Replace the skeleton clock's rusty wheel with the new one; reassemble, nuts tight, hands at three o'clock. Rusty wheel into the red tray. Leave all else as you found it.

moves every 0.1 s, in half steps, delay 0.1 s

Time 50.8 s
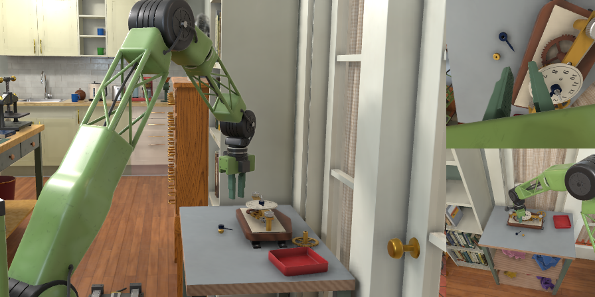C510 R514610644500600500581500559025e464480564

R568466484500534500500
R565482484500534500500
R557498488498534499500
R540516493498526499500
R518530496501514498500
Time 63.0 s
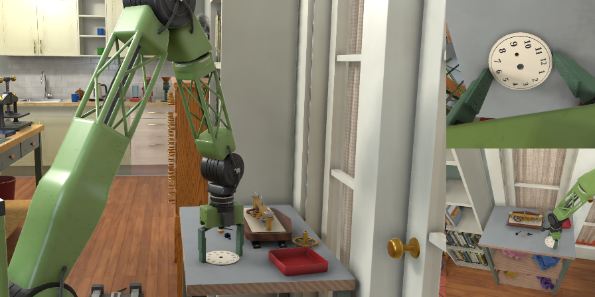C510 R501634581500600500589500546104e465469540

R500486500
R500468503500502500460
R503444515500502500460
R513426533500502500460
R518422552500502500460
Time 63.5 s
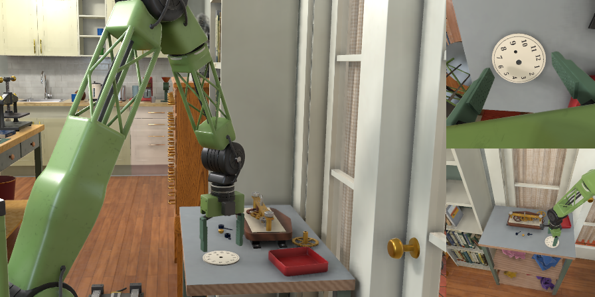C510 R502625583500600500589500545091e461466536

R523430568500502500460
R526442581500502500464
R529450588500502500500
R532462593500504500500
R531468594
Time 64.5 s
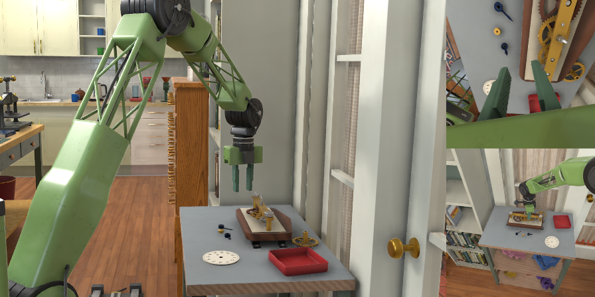C510 R518601631500600499591500541034e462472551

R534500600500502500500
R533508598
R534518597501504498500
R529530588
R524546574
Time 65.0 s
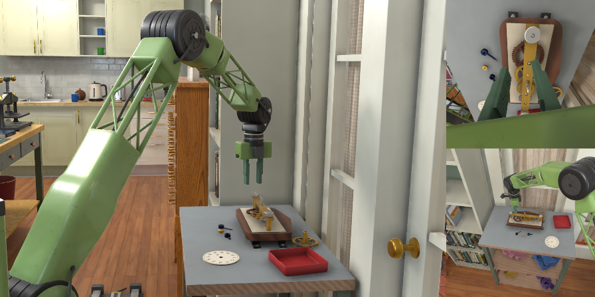C510 R527603658500600499592500538034e470486570

R516550545503502500500
R507544518
R502530501
R500524500500500500500
R498514499
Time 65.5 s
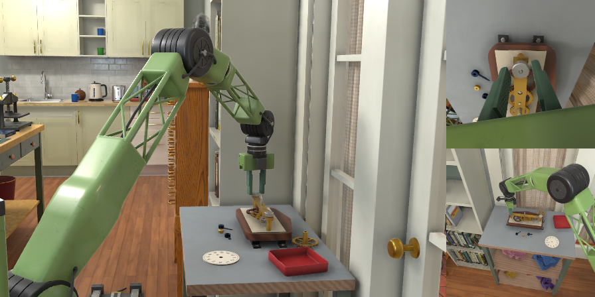C510 R530614666500600500593500537034e475496580

hold
R501500498
hold
hold
hold
R500500500500484500477
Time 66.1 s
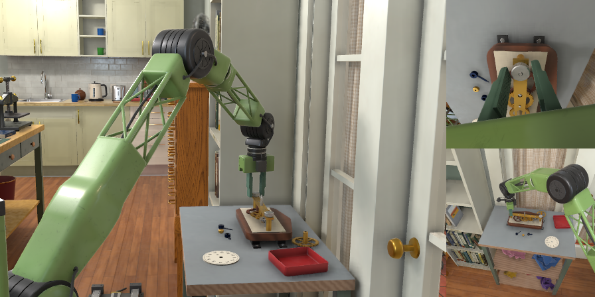C510 R530615666500600500593500537034e476497580

R500500500500466500500
R500500500500446500500
R499500502500428500500
R499500502500420500500
R500500500500420500500
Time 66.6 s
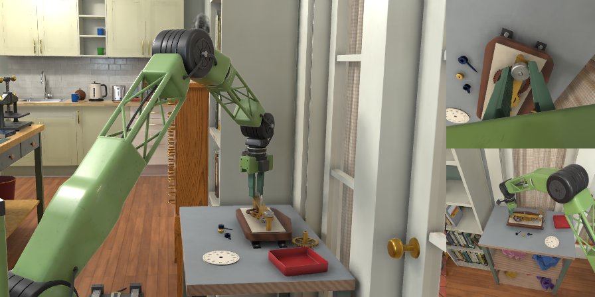C510 R530615666500600500571500570025e476497580

R500500500500420500500
R498500499500420500500
R497500500500420500500
R497500500500420500500
R498500499500420500500
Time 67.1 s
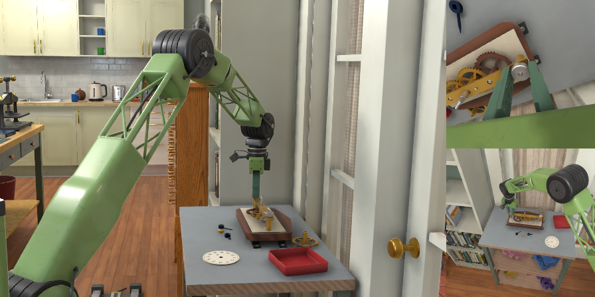C510 R530615666500600500502500600025e476497580

R498500499500420500500
R498500499500420500500
R498500499500420500500
R498500499500420500500
R498500499500420500500
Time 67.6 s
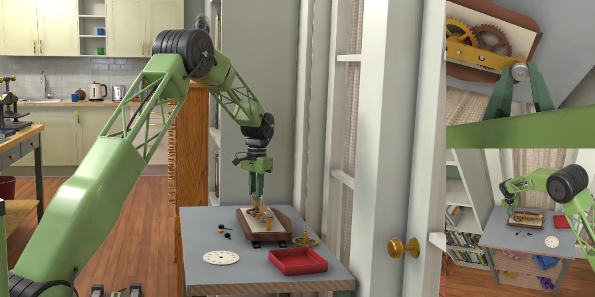C510 R530615666500600500432500573025e476497580

R498500499500420500500
R498500499500420500500
R498500499500420500500
R498500499500420500500
R498500499500420500500
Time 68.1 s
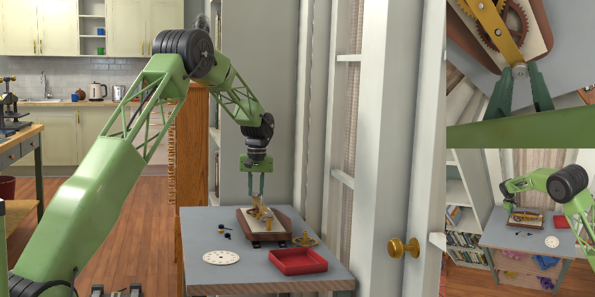C510 R530615666500600500400500505025e476497580

R498500499500420500500
R498500499500418500500
R500500500500418500500
R500500500500420500500
R500500500500420500500
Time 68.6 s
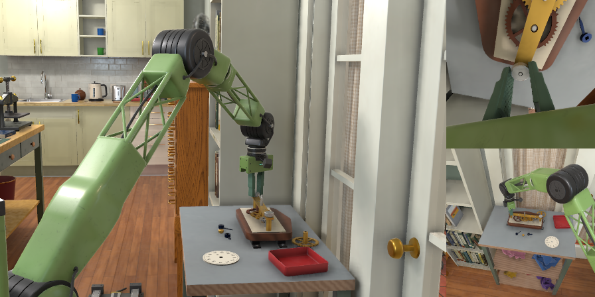C510 R530615666500600500425500433025e476497580

R500500500500420500500
R500500500500420500500
R500500500500420500500
R500500500500420500500
R500500500500420500500
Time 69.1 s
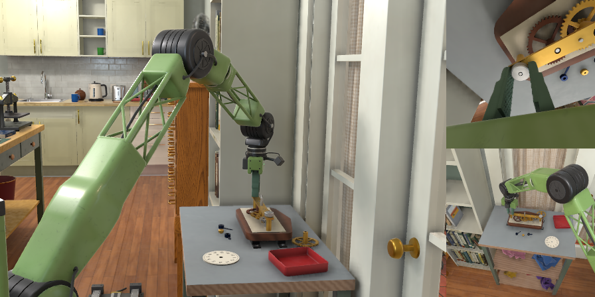C510 R530615666500600500493500400025e475497580

R500500500500420500500
R500500500500420500500
R500500500500420500500
R500500500500442500500
R500500500500474500500
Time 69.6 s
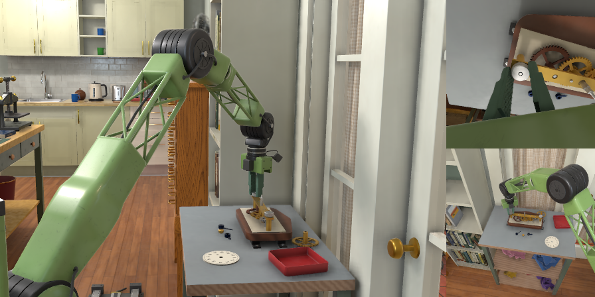C510 R530615666500600500564500423025e475497580

hold
hold
R500500500500516500510
R500500500500534500506
R500500500500554500500
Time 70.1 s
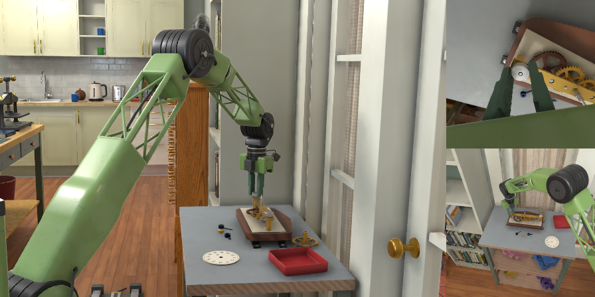C510 R530615666500600500569500428028e475497580

R500500500500572500500
R500500500500578500500
R500500500500578500500
R500500500500580500500
R500500500500580500500
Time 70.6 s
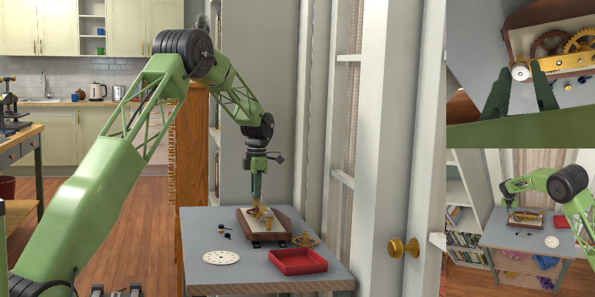C510 R530615666500600500512500401031e475497580

R500500500500578500500
R500500500500578500500
R500500500500580500500
R500500500500580500500
R500500500500578500500
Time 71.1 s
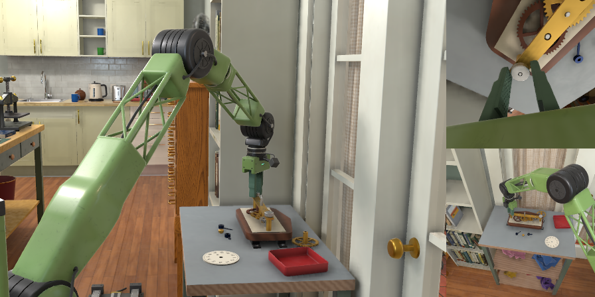C510 R530615666500600500439500420031e475497580

R500500500500578500500
R500500500500580500500
R500500500500580500500
R500500500500578500500
R500500500500578500500
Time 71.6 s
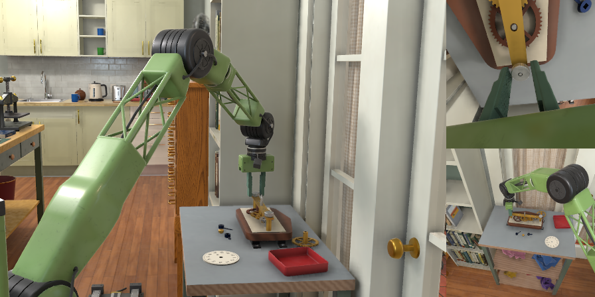C510 R530615666500600500401500484031e475497580

R500500500500580500500
R500500500500580500500
R500500500500578500500
R500500500500578500500
R500500500500578500500
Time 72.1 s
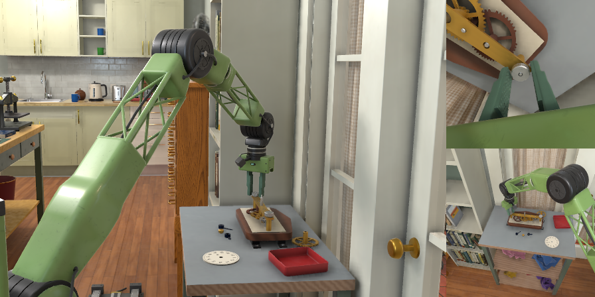C510 R530615666500600500418500557031e475497580

R500500500500578500500
R500500500500580500500
R500500500500580500500
R500500500500578500500
R500500500500578500500
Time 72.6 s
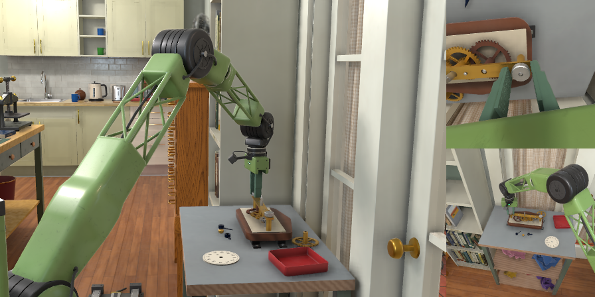C510 R530615666500600500480500598031e475497580

R500500500500580500500
R500500500500580500500
R500500500500578500500
R500500500500578500500
R500500500501580498500
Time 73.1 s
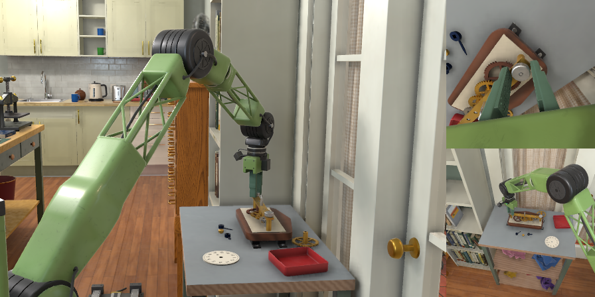C510 R530615666500600500553500585031e475497580

R500500500501580498500
R500500500500578500500
R502500501500578500500
R500500500500580500500
R500500500500580500500
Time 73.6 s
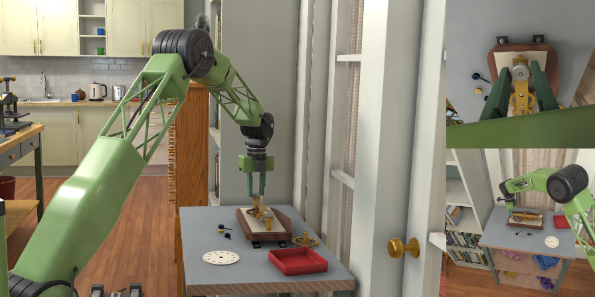C510 R530615666500600500597500525031e475497580

R500500500500578500500
R500500500500558500480
R500498500500498500500
R500500500500444500500
R500500500500424500500
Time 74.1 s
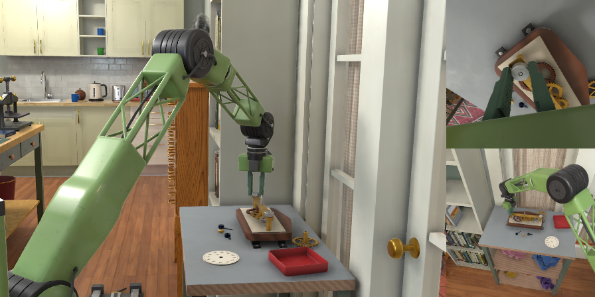C510 R530615666500600500597500477026e475497580

R500500500500420500500
R500500500500420500500
R500500500500422500500
R500500500500422500500
R500500500500422500500
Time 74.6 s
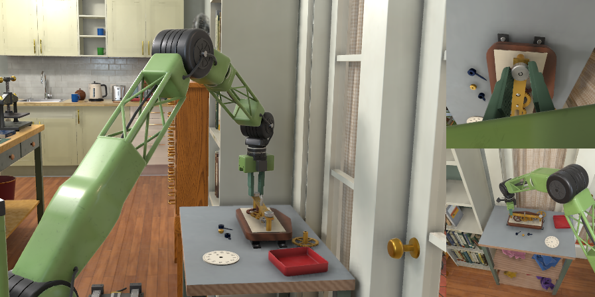C510 R530615666500600500587500549025e475497580

R500500500500422500500
R500500500500422500500
R500500500500422500500
R500500500500420500500
R500500500500420500500
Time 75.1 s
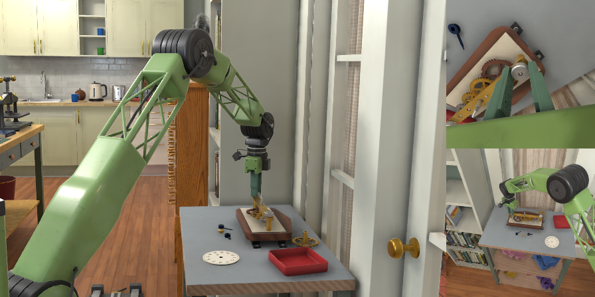C510 R530615666500600500530500595025e475497580

R500500500500422500500
R500500500500422500500
R500500500500422500500
R500500500500422500500
R500500500500422500500
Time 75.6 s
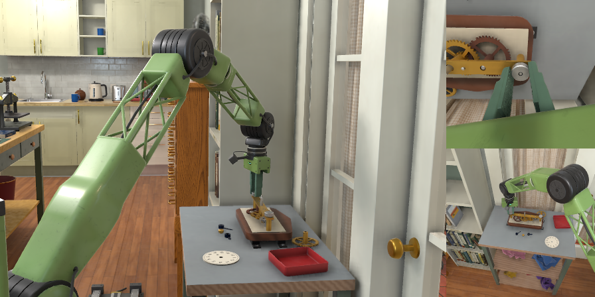C510 R530615666500600500456500590025e475497580

R500500500500422500500
R500500500500420500500
R500500500500420500500
R500500500500422500500
R500500500500422500500
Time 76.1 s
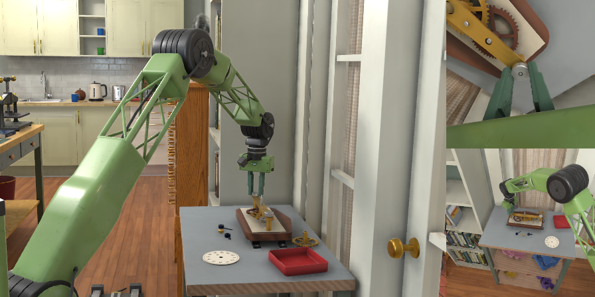C510 R530615666500600500406500535025e476497580

R500500500500422500500
R500500500500422500500
R500500500500422500500
R500500500500422500500
R500500500500420500500
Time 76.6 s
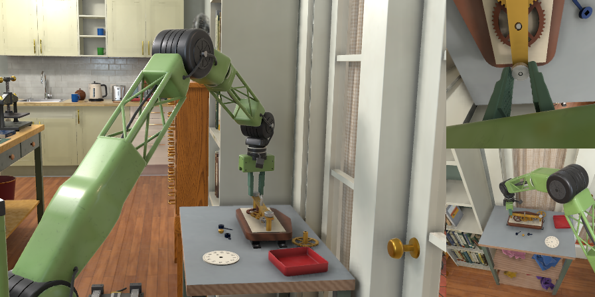C510 R530615666500600500408500462025e476497580

R500500500500420500500
R500500500500422500500
R500500500500422500500
R500500500500422500500
R500500500500422500500
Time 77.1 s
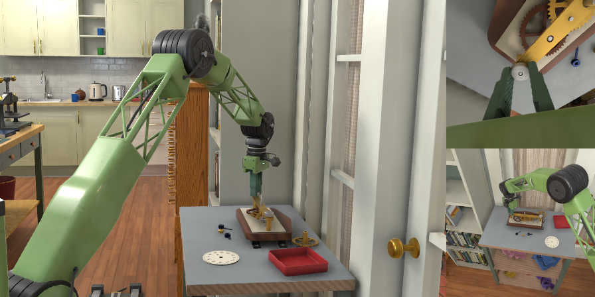C510 R530615666500600500460500409025e476497580

R500500500500422500500
R500500500500422500500
R500500500500422500500
R500500500500420500500
R500500500500420500500
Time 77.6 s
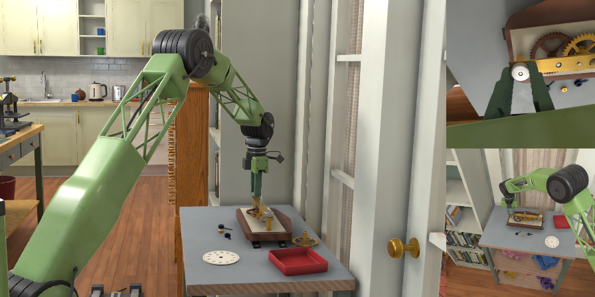C510 R530615666500600500533500406025e475497580

R500500500500432500500
R500500500500462500500
hold
hold
R500500500500516500510
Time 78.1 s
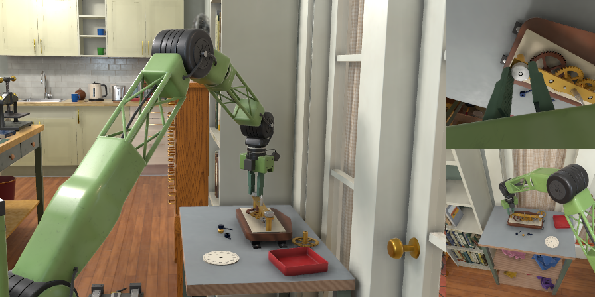C510 R530615666500600500573500431025e475497580

R500500500500534500507
R500500500500554500500
R500500500500572500500
R500500500500578500500
R500500500500578500500
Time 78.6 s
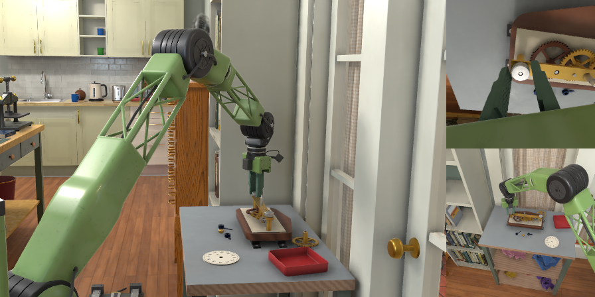C510 R530615666500600500540500409032e475497580

R500500500500578500500
R500500500500580500500
R500500500500580500500
R500500500500578500500
R500500500500578500500
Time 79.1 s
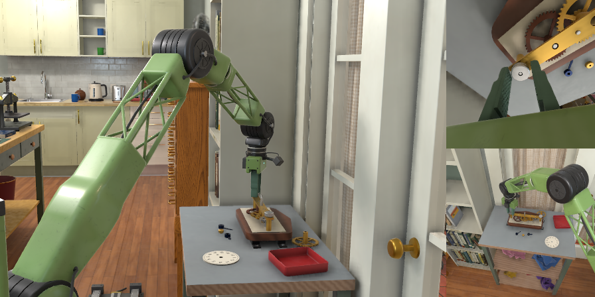C510 R530615666500600500466500406032e475497580

R500500500500580500500
R500500500500580500500
R500500500500578500500
R500500500500578500500
R500500500500578500500
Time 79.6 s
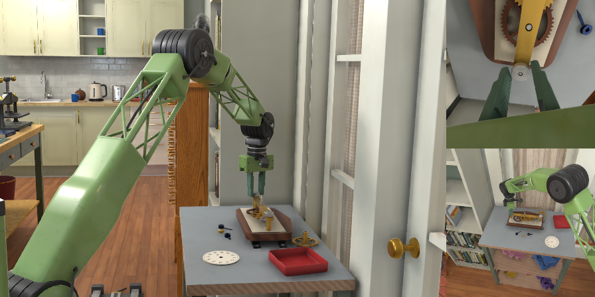C510 R530615666500600500411500455032e475497580

R500500500500578500500
R500500500500580500500
R500500500500580500500
R500500500500578500500
R500500500500578500500
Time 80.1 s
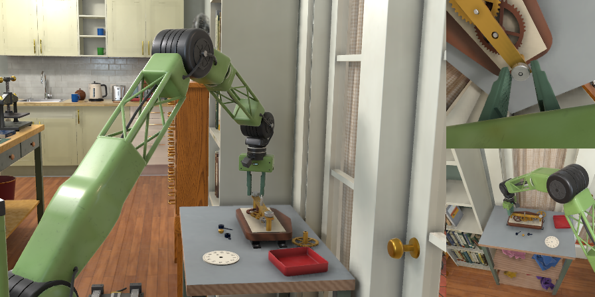C510 R530615666500600500404500529032e475497580

R500500500500580500500
R500500500500580500500
R500500500500578500500
R500500500500578500500
R500500500500578500500
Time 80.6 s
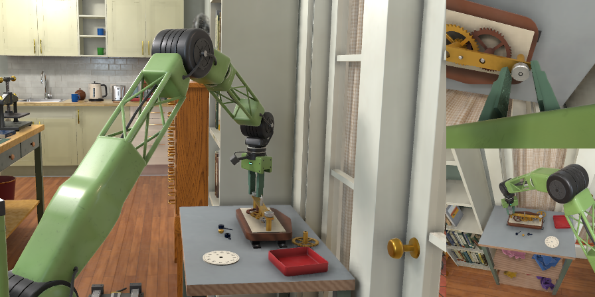C510 R530615666500600500451500587032e475497580

R500500500500578500500
R500500500500580500500
R500500500500580500500
R500500500500578500500
R500500500500578500500
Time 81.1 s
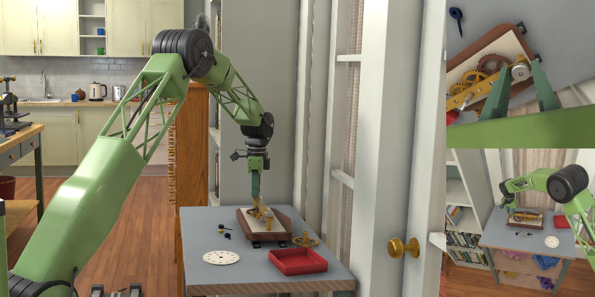C510 R530615666500600500525500597032e475497580

R500500500500580500500
R500500500500580500500
R500500500500578500500
R500500500500578500500
R500500500500578500500
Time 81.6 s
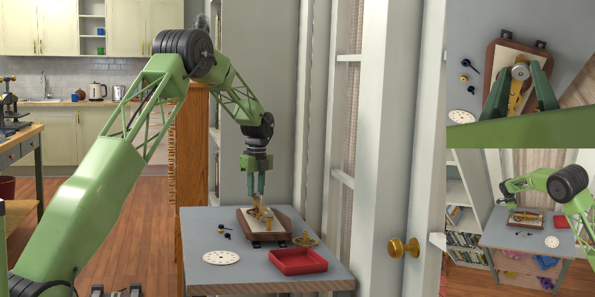C510 R530615666500600500585500553032e475497580

R500500500500580500500
R500500500500580500500
R500500500500578500500
R500500500500558500479
R500500500500498500500
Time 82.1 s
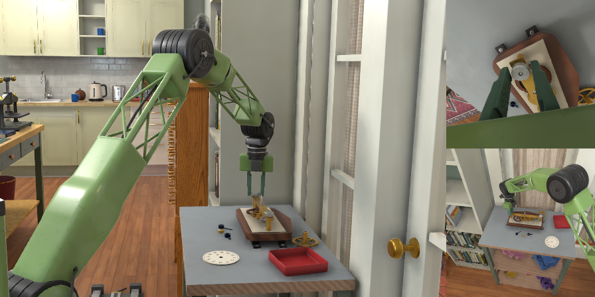C510 R530615666500600500598500480032e476497580

R500500500500444500500
R500500500501424498500
R500500500501422498500
R500500500500422500500
R500500500500420500500
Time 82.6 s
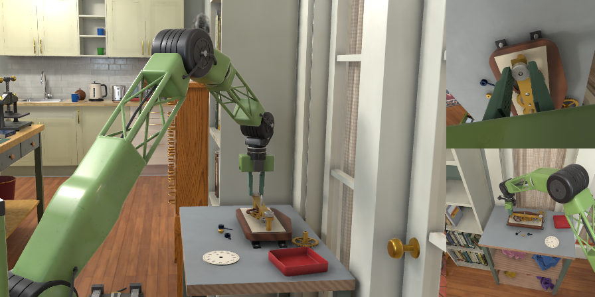C510 R530615666500600500598500521025e475497580

R500500500500420500500
R500500500500422500500
R500500500500422500500
R500500500500422500500
R500500500500422500500
